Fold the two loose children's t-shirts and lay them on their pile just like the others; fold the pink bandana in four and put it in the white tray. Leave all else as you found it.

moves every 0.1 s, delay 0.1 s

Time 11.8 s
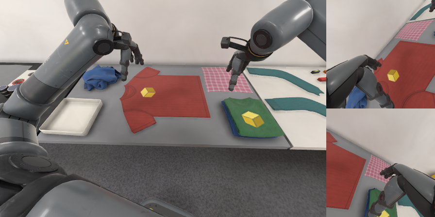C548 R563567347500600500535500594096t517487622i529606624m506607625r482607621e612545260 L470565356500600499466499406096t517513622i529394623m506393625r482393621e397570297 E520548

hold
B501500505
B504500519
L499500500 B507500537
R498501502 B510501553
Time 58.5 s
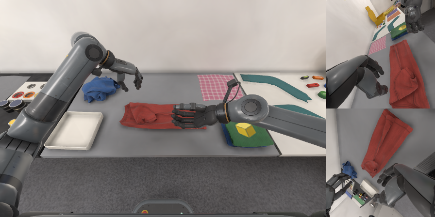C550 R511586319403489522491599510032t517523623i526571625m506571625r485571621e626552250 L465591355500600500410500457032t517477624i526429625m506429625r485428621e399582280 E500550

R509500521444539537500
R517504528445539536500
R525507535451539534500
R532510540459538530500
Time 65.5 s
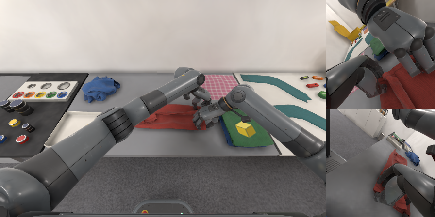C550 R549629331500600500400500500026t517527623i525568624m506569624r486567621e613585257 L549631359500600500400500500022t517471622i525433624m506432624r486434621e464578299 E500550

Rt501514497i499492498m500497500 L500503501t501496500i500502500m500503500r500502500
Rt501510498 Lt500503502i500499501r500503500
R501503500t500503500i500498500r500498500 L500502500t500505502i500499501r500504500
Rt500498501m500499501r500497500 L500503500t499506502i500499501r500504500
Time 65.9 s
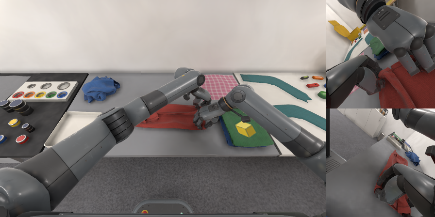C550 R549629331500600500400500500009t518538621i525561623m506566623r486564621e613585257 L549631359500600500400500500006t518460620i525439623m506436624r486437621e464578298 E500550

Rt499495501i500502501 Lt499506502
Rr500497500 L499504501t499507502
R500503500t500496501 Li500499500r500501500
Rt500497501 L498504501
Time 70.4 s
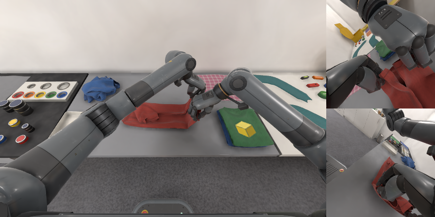C550 R538612331500600500400500500000t516545620i524558624m506557624r487553621e611582265 L538614360499600500400499500000t518457621i525440625m506441624r487447621e451577301 E500550

R480486500500500498500 L480486502500501498500
R479487500500500498500 L479487501500501498500
R479487501500500498500 L479487501500500498500
R478488500500500497500 L478488502499500497500
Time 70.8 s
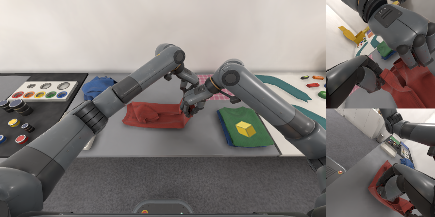C550 R528605331502600499400502500000t516545620i524558624m506557624r487553621e608581271 L528606361502600500400502501000t518457621i525440625m506441624r487447621e442576302 E500550

R477489500500500497500 L477489502499500497500
R476490501500500497500 L477490502500500497500
R477491501 L477491501500500498500
R482493500501500498500 L482493501500500499500
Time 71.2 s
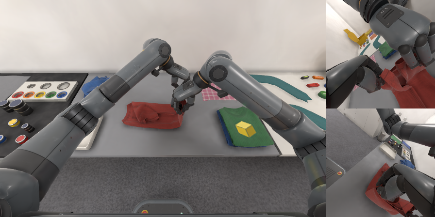C550 R518600332507600499400507499000t516545620i524558624m506557624r487553621e602579280 L518601362506600500400506500000t518457621i525440625m506441624r487447621e434577301 E500550

R488495499 L488496500500500499500
R494498499 L494499500
L499499500
hold
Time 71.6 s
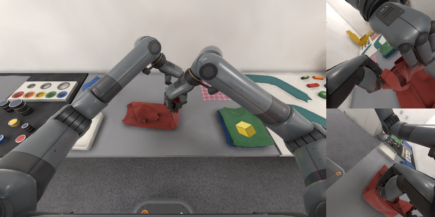C550 R513598332509600500400509500000t516545620i524558624m506557624r487553621e598578284 L513599362508600500400508500000t518457621i525440625m506441624r487447621e430578300 E500550

hold
R499500500 L499500500
R494500500500500499500 L494500500500500499500
R488499500500500498500 L488499500500500498500
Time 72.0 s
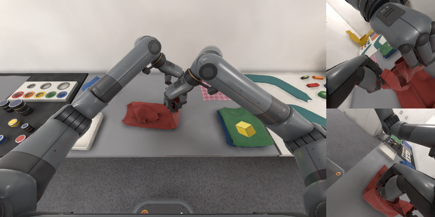C550 R513598332509600500400509500000t516545620i524558624m506557624r487553621e598578284 L512599362508600500400508500000t518457621i525440625m506441624r487447621e430578300 E500550

R480499500500500497500 L480499501500500496500
R475499501500500496500 L474500501500500495500
R473500501500500495500 L473500501500500495500
R474500500500500495500 L474501502499500496500
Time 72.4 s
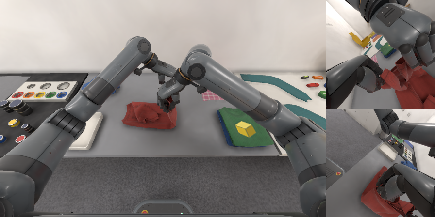C550 R505598332513599499401513500000t516545620i524558624m506557624r487553621e592577290 L505599362513599500401513500000t518457621i525440625m506441624r487447621e425580297 E500550

R475500500500500496500 L475500501499500496500i498522491
R476500500501500496500 L476500501500500495500
R476501500501500496500 L476502501500500495500
R476503501501501496500 L476504501500500496500t504474486r500501500
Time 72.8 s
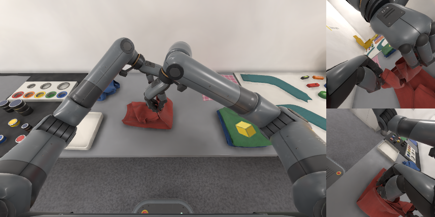C550 R494598332520598499402520499000t516545620i524558624m506557624r487553621e582575296 L494599363520598500402520500000t518456621i525440625m506443624r487447621e418582293 E500550

R475507501500500495500 L475507502500500496500
R476510500500500495500 L475511502500500495500
R476513500500500496500 L476514501500500495500
R477515500501500496500 L477515501500500496500i498523490
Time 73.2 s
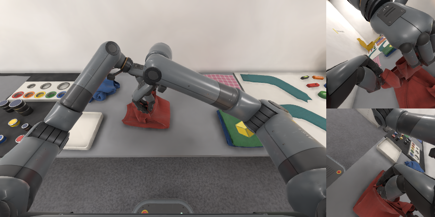C550 R485600333526596499404526500000t516545620i524558624m506557624r487553621e571573301 L485601364526597500403526500000t517456621i525440625m506443624r487448621e413585289 E500550

R479515500501500496500 L479515501500500496500t504474486
R481514500501500496500 L481515500499500496500
R483514500500500496500 L482514501500500496500
R484513501500500496500 L484513501500500496500
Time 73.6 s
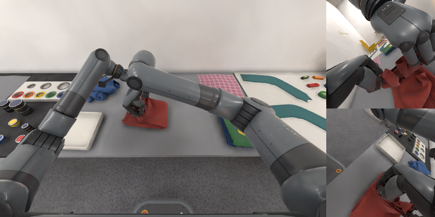C550 R475607333534594499406534500000t516545620i524558624m506557624r487553621e561573303 L475608364534594500406534500000t517456621i525440625m506443624r487448621e410588285 E500550

R485513501500500497500 L485513501500500497500
R486513500500500497500 L486514500500500497500
R487513500501500497500 L487514500500500497500
R487513500501500497500 L488514501500500497500
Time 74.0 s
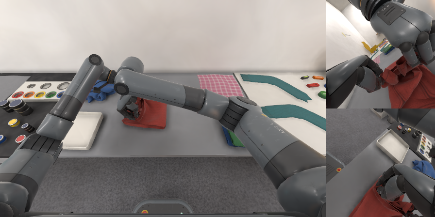C550 R468613333539592499408539500000t516545620i524558624m506557624r487553621e553572304 L468614364539592500408539500000t517455621i525440625m506443624r487448621e409590282 E500550

R489514500500500496500 L489514500500500496500t504474486
R491513500500500496500 L490513500500500496500
R492511499 L492511500
R495508499500499499500 L495508500500500499500m500510496
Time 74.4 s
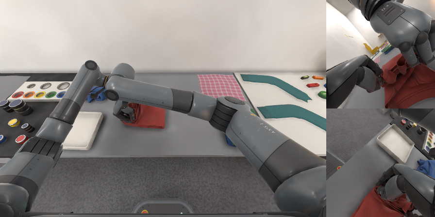C550 R463619334544590499410544500000t516545620i524558624m506557624r487553621e545572303 L463620364544590500410544500000t517455621i525440625m506443624r487448621e409592281 E500550

R499504500 L499504500500500499500
R500501500501500500500
hold
Lt504473486
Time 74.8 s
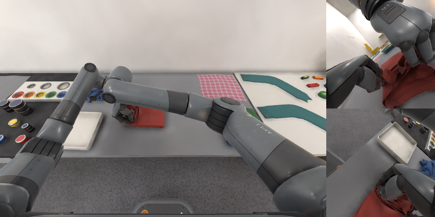C550 R462621334545589500411545499000t516545620i524558624m506557624r487553621e543572303 L462622364546589500411546500000t517455621i525440625m506443624r487448621e410592281 E500550

hold
Lm500510495r500501500
Li498524490
Lm500511495
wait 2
Lt504473485i498524489
Lr500501500
R499500500 L499501500
R496502500500500501500 L496502500500500501500
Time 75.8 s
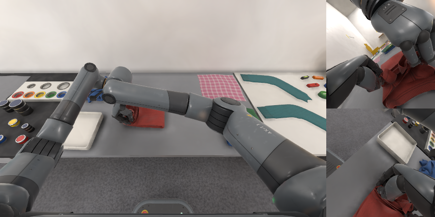C550 R462621334545589500411545500000t516545620i524558624m506557624r487553621e544572303 L462622364545589500411545500000t517455621i525440626m506443625r487449621e410592281 E500550

R493503500500500502500 L493503500500500503500
R491504500500501503500 L491503500500500504500
R491504499500500505500t505524488i498481492 L491503500500500505500t504474486i498523490r500499500
R494502499500500507500t503514494i499487495m500494498r500502500 L493502500500500507500t503485493i499516493m500507496r500497500e493494500
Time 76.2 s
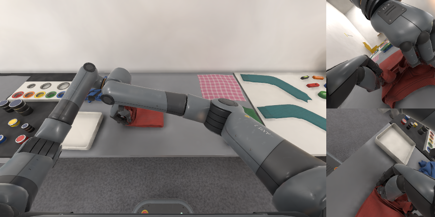C550 R459623334542591500409542500000t516545620i524558624m506557624r487553621e542573302 L459624364542591500409542500000t517455621i525440626m506443625r487450621e409591281 E500550

R498501500500500508500t502496501i500498499m500501500r499507500 L498500500500500508500t501503500i500505498m500500499r499492500
R500500500500500509500t501488503i500503500m500503500r499508500 L500499500500500509500t500512502i500499499m500496500r499490500
R500500500500500509500t501486503m500504500 L500500500500500509500t500512503i500500499m500497500r499493500
R499500500500500509500t501484502i501507500m500506500r499506500 L500500500500500508500t500515502i501494499m500493500r499493500
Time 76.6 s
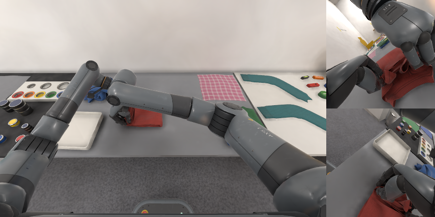C550 R457623334530595500405530500004t517539622i525559624m506559624r486560621e546576302 L457624365530595500405530500004t517462622i525441625m506441624r486442621e407589281 E500550

R499500501500500509500t500493500i500504500m500504500r500503500 L499500499500500509500t500507501i500496500m500496500r500496500
R499500501499500510500t500495500i501505500m500505500r500505500 L499500499501500510500t500506500i501494500m500494500r499494500
R497500500499500511500 L497500499500500510500t500501500i500497501m500497500r500497500
R493501500500500512500t500497500i500504500m500504500r500505500 L493500499500500512500t500503500i500496500m500496500r500495500
